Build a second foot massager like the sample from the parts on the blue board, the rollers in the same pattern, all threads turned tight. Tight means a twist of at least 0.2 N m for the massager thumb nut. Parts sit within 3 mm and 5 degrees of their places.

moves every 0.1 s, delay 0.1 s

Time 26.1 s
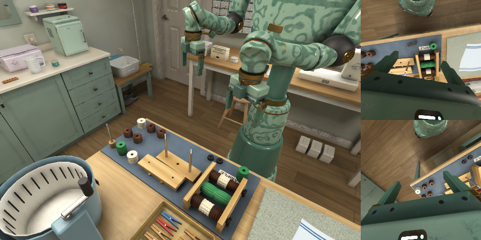C538 R512589461500600500553500415110e562551511 L549597386500600501553500415110e618549406

hold
Le503500490
Le506499475
Le508497465
Le507495461
Le505492459
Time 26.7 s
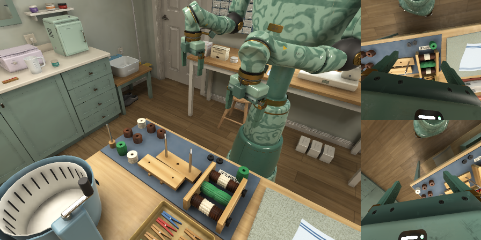C538 R512589461500600500553500415110e562551511 L549597386500600500553500415110e620548393

L500499500e502488459
Le500484460
Le498482462
Le496480464
Le493477466
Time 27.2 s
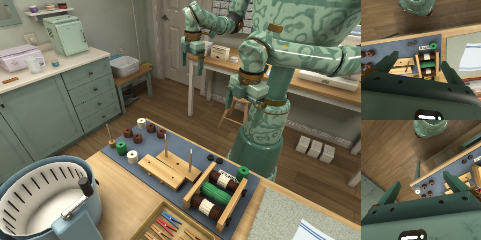C538 R512589462500600500553500415110e562551511 L549597386500600500553500415110e620540373

Le491475469
Le490474472
L500500501e488474475
Le487473478
R500496501500496500500 L501496499501504500500e490478484
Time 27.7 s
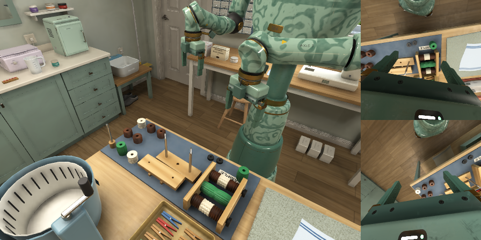C538 R512589462500600500553500415110e562552511 L549597386500600500553500415110e614526358

R498493501501490499500 L501492498501510499500e495486491
R496488501502481498500 L502486496501520497500
R494482502503472497500 L502480495501528496500
R492478502503467497500e473493503 L501476493501533495500
R491476501503465498500e448483527 L501475493501535495500
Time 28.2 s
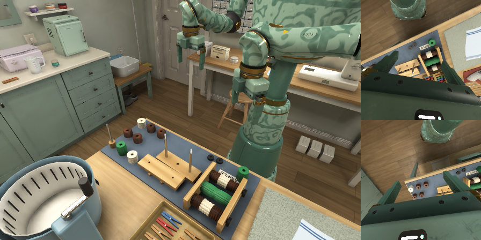C538 R510582462503600504582500443110e555549510 L550589383506600501516500401110e611519354

R490476504505464498500e435471537 L502474492500537494500
R490476506506462498500e437463531 L502472492499538494500
R490475505505461498500e445460522 L501471491498539495500
R491475504505461499500e454461515 L502472490497539495500
R490474503505461500500e462462510 L502472489497539495500
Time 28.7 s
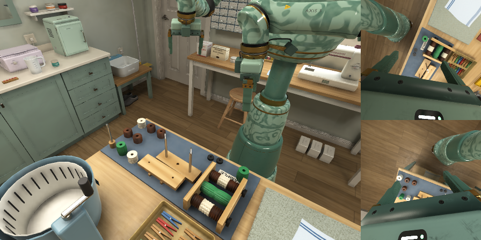C538 R504569464497599515599501512110e525531524 L551574379513599492447500415110e608510350

R489474503505461501500e468463508 L501472490496539495500
R489474503505461502500e474465507 L500471490495540496500
R488475503505461503500e479468507 L500472490495540497500e500483492
R488474502504461503500e483469509 L499471490495539498500e503484491
R489474501503461504500e487472511 L499471490494539498500e506489492
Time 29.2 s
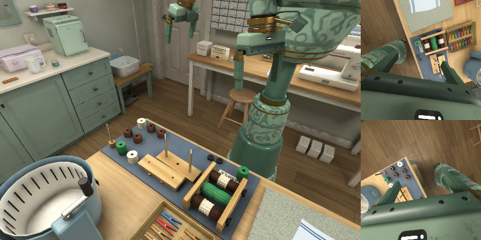C538 R497555465481597516566500575110e511513528 L551558373506597476403500474110e607502346

R489474500503460504500e494482512 L498471491494539499500
R489475500503460505500e501495512 L498472491495539500500
R489474499501461505500e505503514 L498472492495539501500
R489474499501461505500e507506515 L498472492494540501500
R490474499500460506500 L497472493495539502500
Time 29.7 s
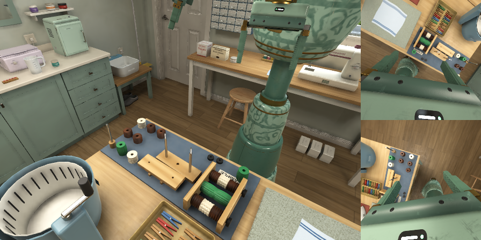C538 R491541465466594499498500600110e512510535 L549543368484594470412500547110e615500342

R490475499499460506500 L497472494496539503500
R491476498499463505500 L498473494496538503500
R492478498498467505500 L498476495497534503500
R495483499498473504500 L498481497498526503500
R497489499499482502500e504504505 L499488498499517502500
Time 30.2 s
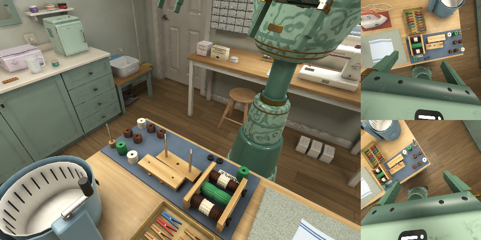C538 R487529464467590473438500578110e515511543 L548530365462591482457500590110e627499338

R498494500500490501500 L500494499499510501500
R499498500
R500500500 L500499500
hold
hold
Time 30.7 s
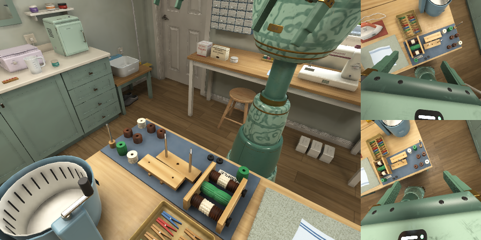C538 R486528464469590470431500573110e516511543 L548528365459590485465500594110e629499338

B501498500
B503493501
B506484502
L498500502 B509476502
B512468503
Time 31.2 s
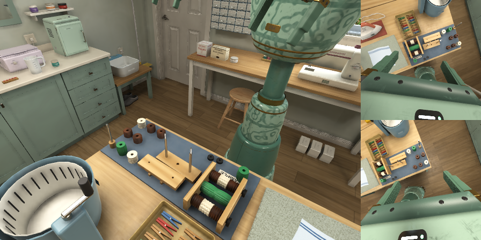C538 R482528466468590471431499572110e510511547 L544528368459590485465500594110e624499342

B514461503
B517454504
B519449505
B521444506
B522441506
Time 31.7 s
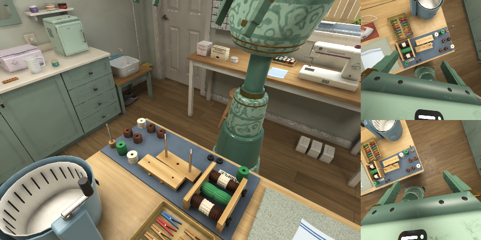C538 R460528481469590470430500571110e487511562 L523528384460590484463500593110e605499358

B523438506
B524436505
B524436505
B524437506
B523439506
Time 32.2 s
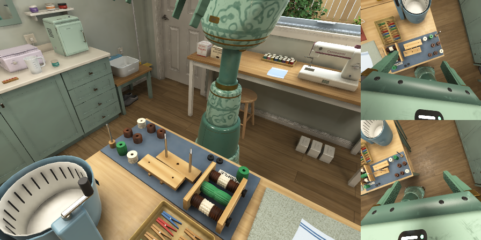C538 R430528501470590469428500570110e456511581 L495528405460590483461500592110e578499380

B522442506
B520446505
B518451505
B516457504
B514463503
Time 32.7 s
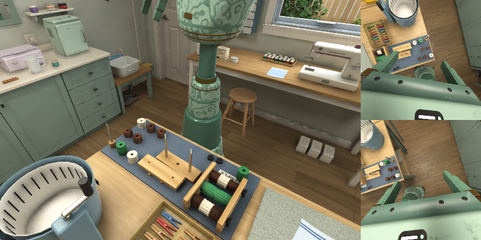C538 R405528515471590468427500568110e430511596 L472528421461590482460500591110e556499398

B511471502
B508479502
B505487502
hold
hold
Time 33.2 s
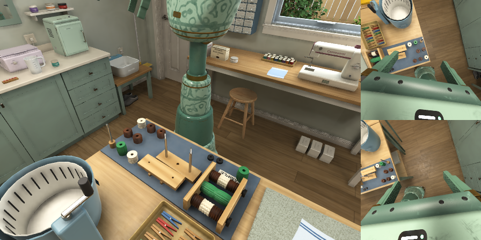C538 R396528521471590468426500568110e421511601 L464528426461590482459500591110e548499404

B500500500
R501500499 L501501500
R499504501e498498503 L499504501e500501499
R498509502e496497506 L498507501e501503498
R500511501e496501506 L500511500e501507498
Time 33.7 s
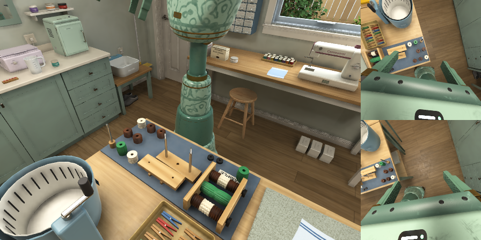C538 R396530520471590469427500568110e420511603 L464530426461590482459500591110e548500404

R502514499e497506505 L502514500e501511498
R502518499e497510504 L502519500e501515499
R500522500e498513504 L500522500e501517499
R499525501e499515505 L499525500e501519499
R500525501e499517504 L500525501e501520499
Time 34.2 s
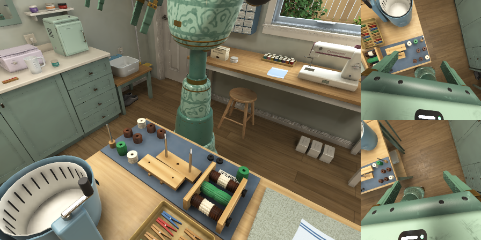C538 R397541520471590468427500568110e419517605 L464541426461590482459500591110e548508403

R501523500e499518503 L501523501e501521499
R501522500e499517502 L501522500e500520500
R501520500e499517502 L501520499e500519499
R500521500e499518501 L500521500e500519499
R500520500e499518501 L500521501e500519499
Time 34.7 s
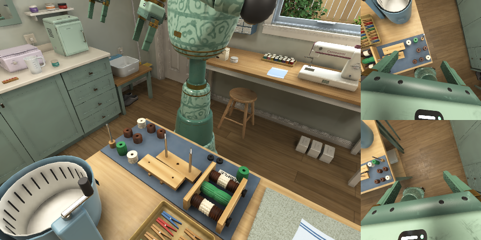C538 R397553520471590468427500568110e418526606 L465553426461590482459500591110e549519403

R500520501e499517501 L500520500e500519499
R500520500e499517501 L500519500e500519499
R501519500e499517501 L501519500e500518499
R501518500e499516501 L501518500e500518499
R500519500e499517501 L500519500e500518499
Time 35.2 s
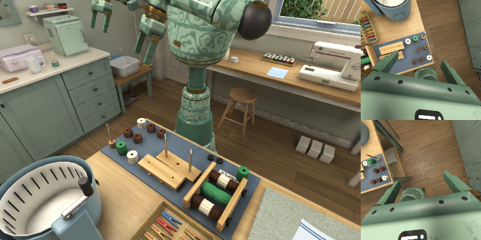C538 R397564520471590468427500568110e418536607 L465564426461590482459500591110e549529402

R500519500e499517501 L500520500e499518499
R500519501e499517501 L500519500e499518499
R501519500e499517501 L500519501e499519499
R501519500e499517501 L501519501e499518499
R500520500e499518501 L501520500e500519499
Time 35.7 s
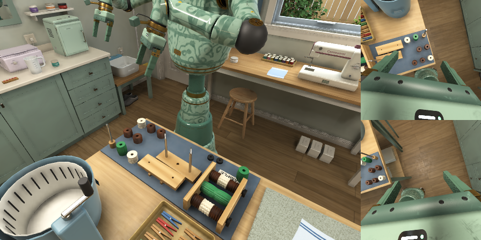C538 R397575520471590468427500568110e417545607 L465575426461590482459500591110e548539402

R500520500e499518501 L500520500e499519499
R500519500e498517501 L500519500e499518499
R500519501e498517501 L500519500e499518498
R500520501e498519501 L500521500e499520498
R500522500e498520500 L500522500e499521498
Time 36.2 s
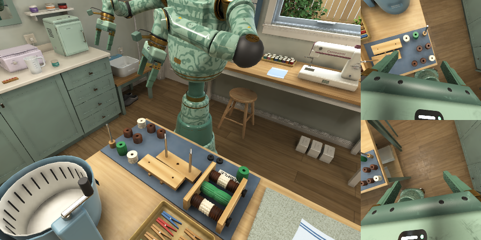C538 R397586520470590468427500568110e416555608 L464586426461590482459500591110e548550401

R501522500e498520500 L501521500e499521498
R501522500e498520501 L501522500e499521498
R500522500e498520501 L500523500e499522498
R500522500e498519500 L500522500e498521498
R500521500e498519501 L500521500e499520498
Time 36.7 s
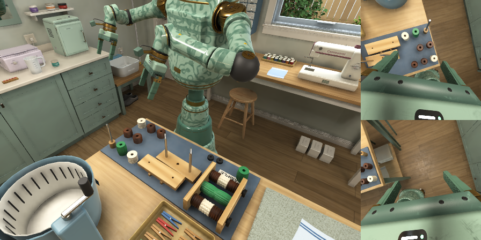C538 R397598520471590468427500568110e415566608 L464598426461590482459500591110e547561400

R500520500e498518501 L501519500e499519498
R501518500e497517501 L501518500e498518497
R501515500e496516500 L500515500e497516497
R500511500e497513500 L500512501e497513497
R500507501e498507501 L500507501e498507498
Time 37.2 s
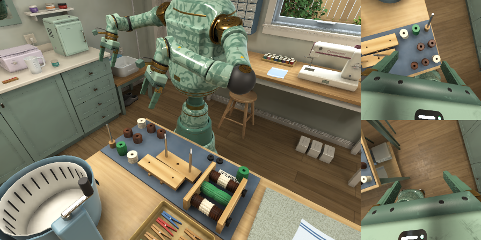C538 R397607520471590468427500568110e413574608 L464607426461590482459500591110e547570398

R501503501 L501503501
hold
hold
hold
hold
L499502499500501500460
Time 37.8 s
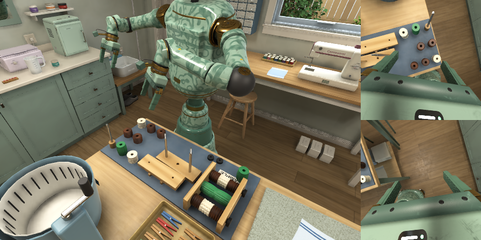C538 R397608520471590468427500568110e413575608 L465608426461590482459500591110e546571398

L491512496499504501460
L483523493499507502461
L478533492499509503500
L477538491499510503500
L479542493499509503500
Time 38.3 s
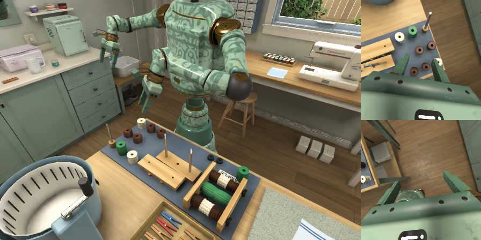C538 R397608520471590468427500568110e413575608 L457619423456589485469500595057e546580400

L483543494500507503500
L488543496500505503500
L492541497499504502500
L496533498
L499523500
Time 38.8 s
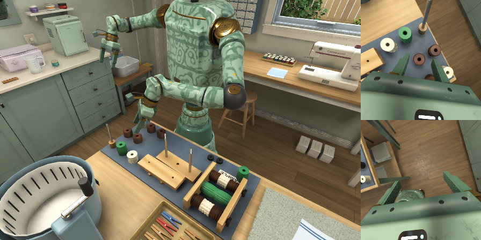C538 R397608520471590468427500568110e413575608 L450642420452587490479500598057e545590405

L501512500
hold
L500500500
hold
L500501501
R500500500 L499511501
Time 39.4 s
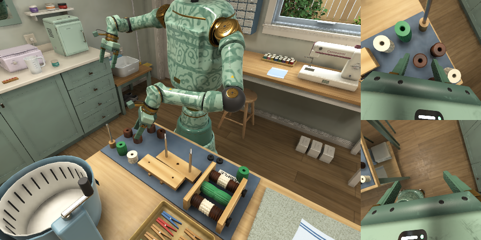C538 R397608520471590468427500568110e413575608 L450646420452587489479500598057e545592405

L499521501
L499520500
L500514500
L500508500
L500503500501500500460
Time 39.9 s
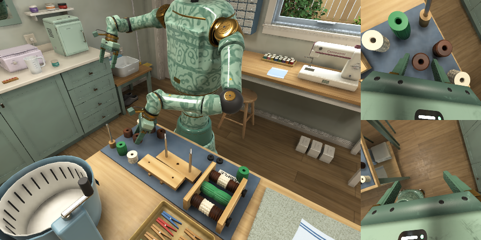C538 R397608520471590468427500568110e413575608 L449655420452587489479500598057e544595407

L500501501501500500460
L500500500500500501460
L500500500500500500490
L501501500500500500490
L501501500500500500490
hold
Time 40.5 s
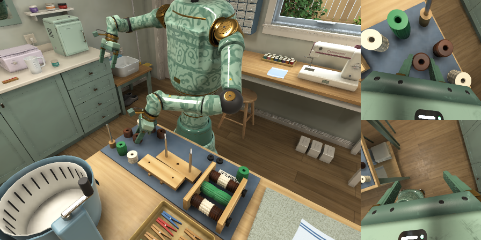C538 R397608520471590468427500568110e413575608 L449655420451587490479500598040e545595407

hold
hold
L502483499
L505465498500499500500
L510454494500498500500
L516453491500497500500
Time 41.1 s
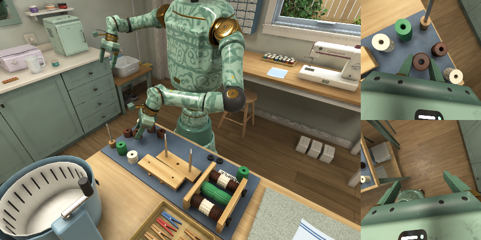C538 R397608520471590468427500568110e413575608 L451643419451587489478500597040e547590404

L523454486500495500500
L529458482500493499500
L535463479500492499500
L538468477500491500500
L541473475500491500500
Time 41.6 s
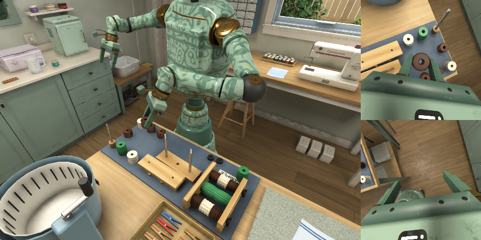C538 R397608520471590468427500568110e413575608 L467622409453587483466500594040e563575400

L543477474500490500500
L544479473500490500500
L545481473500490499500
L545483473500490499500
L544485473500490500500
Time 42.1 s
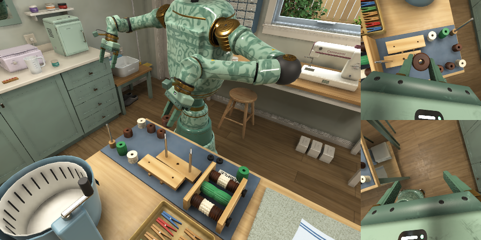C538 R397608520471590468427500568110e413575608 L491611395457587475449500586040e586559405

L543488474500490500500
L542493475500490500500
L539503477500491500500
L534512480500492499500
L522518486500495499500
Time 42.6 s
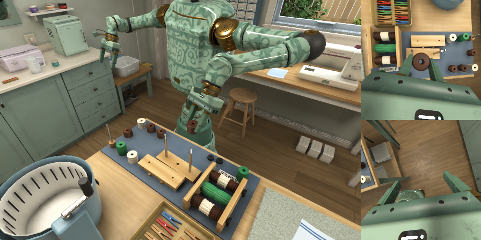C538 R397608520471590468427500568110e413575608 L512610382462587468435500576040e602546416

L510520494500498500500
L504513498500499500500
hold
hold
hold
L490500492
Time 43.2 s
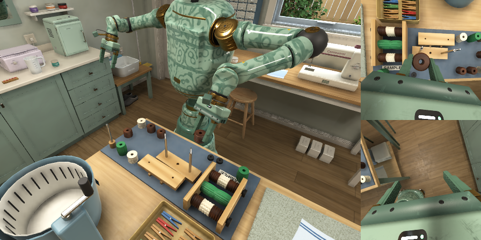C538 R397608520471590468427500568110e413575608 L515615380463587467433500575040e602546416

L482501484
L481504483
L484507486
L491510493
L498514498
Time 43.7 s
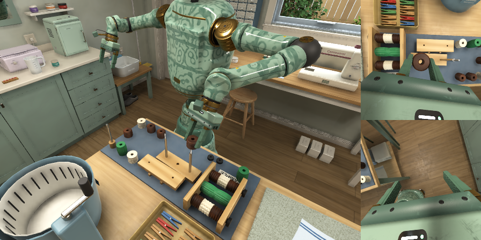C538 R397608520471590469427500568110e413575608 L507618373463587467433500575040e595553410

L501516500
L500518500
L500524501
L500529501
L500533500
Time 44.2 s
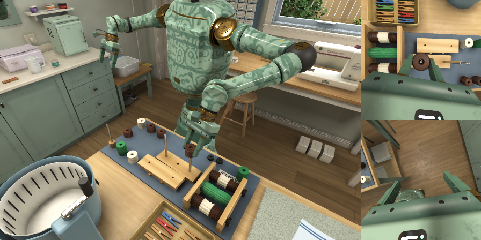C538 R397608520471590468427500568110e413575608 L507629373463587467433500575040e592557408

L500535500
L500536501
L500533500
L500525501
L500516501
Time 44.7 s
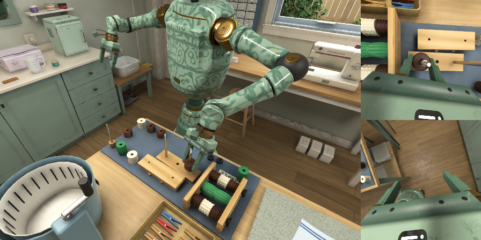C538 R397608520471590468427500568110e413575608 L507648373463587467433500575040e588564406

L500508501
hold
hold
L500499500500500500514
hold
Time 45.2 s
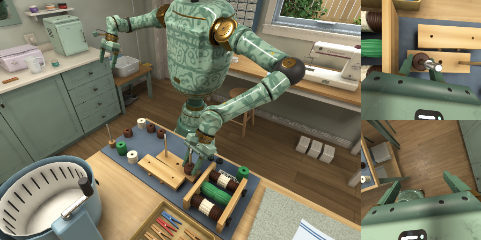C538 R397608520471590468427500568110e413575608 L507651373463587467433500574040e587565406

hold
hold
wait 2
L500481500
L501462500
L501451501
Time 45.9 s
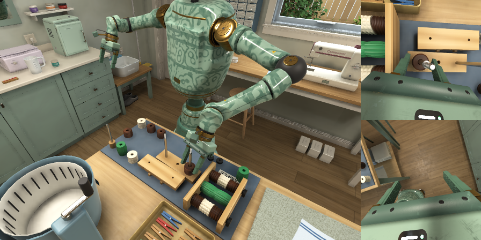C538 R397608520471590469427500568110e413575608 L507643373463587467433500574054e589561407

L500447501500500500504
L500448500
L499453500
L492467502
L482484506
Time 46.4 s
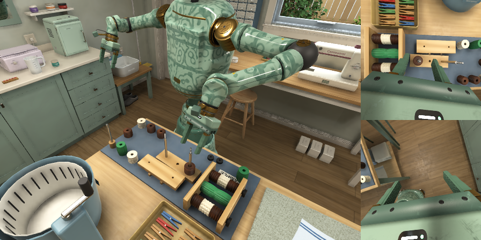C538 R397608520471590468427500568110e413575608 L505618374463587467433500574058e594554409

L468499510
L456508514
L450512516e456529482
L448513517e453527485
L448511517
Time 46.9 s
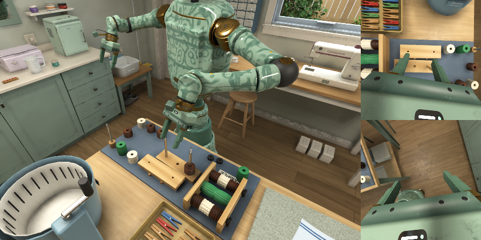C538 R397608520471590469427500568110e413575608 L483621381463587467433500574058e575567401

L449513518
L449513517
L450513516
L455513516
L462515513
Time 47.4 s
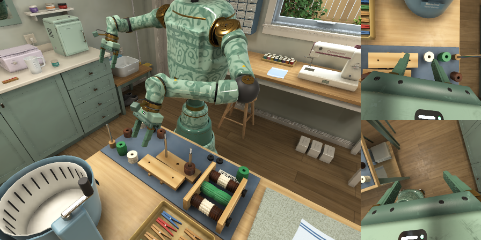C538 R397608520471590469427500568110e413575608 L456629390464587467433500574058e547580400

L476524508
L490534504
L499534501
L502528500
L502515500
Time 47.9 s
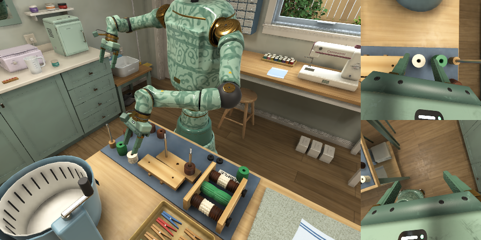C538 R397608520471590469427500568110e413575608 L449644392464587467433500574058e540588404

L501505500
hold
hold
hold
hold
L500512500
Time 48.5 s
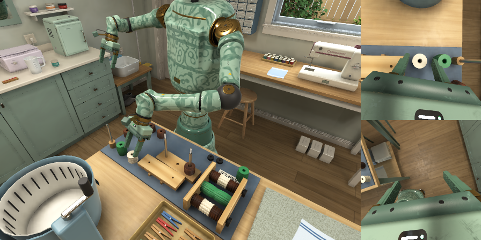C538 R397608520471590468427500568110e413575608 L449645392463587467433500574058e541588404

L500523500500500501500
L500522500
L501515500
L501508500
L500503500500500500460
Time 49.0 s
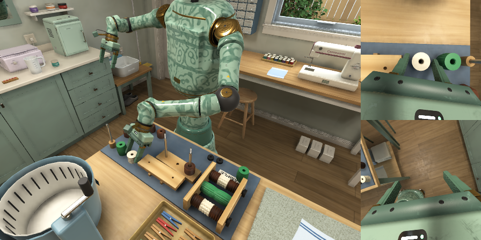C538 R397608520471590468427500568110e413575608 L449655392463587467433500574058e540592406

L500501500500500500460
L500501500500500500460
hold
hold
hold
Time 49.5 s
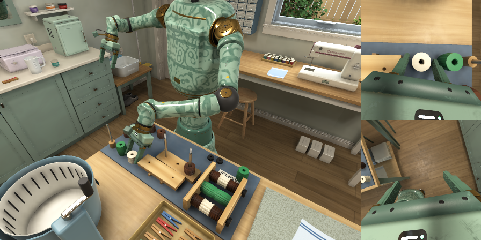C538 R397608520471590468427500568110e413575608 L449655392463587467433500574056e540592406

L501499501500500500460
L501499501500500500490
L500499500500500500490
L500499500500500500490
hold
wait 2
